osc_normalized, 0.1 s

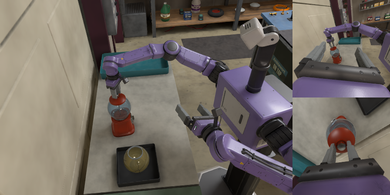R 624 -401 302, 0 1 -100, 66 75 1, 36. L 413 78 558, 7 -99 -7, -92 -4 -38, 94. Base. Camera 735 632 1222, -19 -70 -69, -95 32 -6

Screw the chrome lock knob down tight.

[0.000, 0.000, 0.000, 0.000, 0.000, 0.000, 0.99, 0.000, 0.000, 0.000, 0.000, 0.000, 0.000, -1.00, 0.000, 0.000, 0.000]
